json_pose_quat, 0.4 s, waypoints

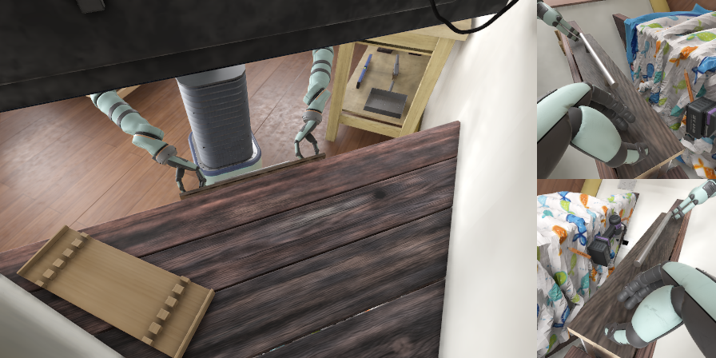R 761 -199 771, 78 -12 -61, 9 99 -7, 28, tips 12 18 104, 18 59 105, 4 60 105. L 761 195 770, 78 12 -61, -9 99 8, 28, tips 13 -19 104, 18 -59 105, 4 -60 106. Base. Camera 1350 -138 1452, -62 19 -76, 33 94 -3
{"right": {"position": [0.761, -0.199, 0.771], "rotation": [0.436, 0.026, 0.898, -0.051], "gripper": 0.028, "thumb": [0.012, 0.018, 0.104], "index": [0.018, 0.059, 0.105], "middle": [0.004, 0.060, 0.105]}, "left": {"position": [0.761, 0.195, 0.770], "rotation": [0.438, -0.024, 0.897, 0.055], "gripper": 0.028, "thumb": [0.013, -0.019, 0.104], "index": [0.018, -0.059, 0.105], "middle": [0.004, -0.060, 0.106]}, "base": [0.000, 0.000, 0.000]}

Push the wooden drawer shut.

{"right": {"position": [0.799, -0.199, 0.769], "rotation": [0.436, 0.026, 0.898, -0.052], "thumb": [0.012, 0.019, 0.104], "middle": [0.004, 0.061, 0.105]}, "left": {"position": [0.799, 0.195, 0.770], "rotation": [0.439, -0.025, 0.897, 0.055], "thumb": [0.012, -0.018, 0.105], "index": [0.017, -0.059, 0.105], "middle": [0.003, -0.060, 0.106]}}
